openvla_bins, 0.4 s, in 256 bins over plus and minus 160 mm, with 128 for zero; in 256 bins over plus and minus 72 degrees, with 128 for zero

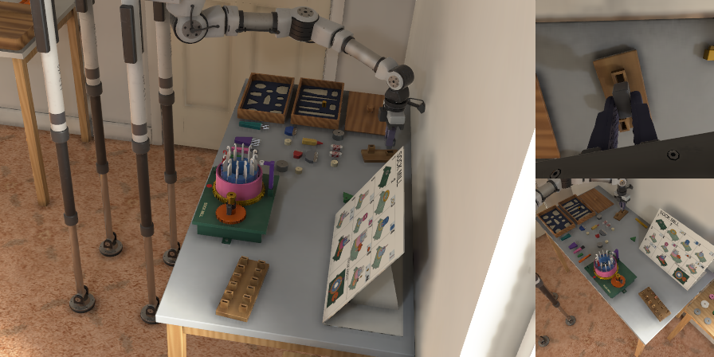R 385 -122 2226, -5 80 59, 5 59 -80, 15. Base. Camera 1272, 5 -80 -59

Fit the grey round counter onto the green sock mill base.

62 119 92 126 152 145 1 128 128 128
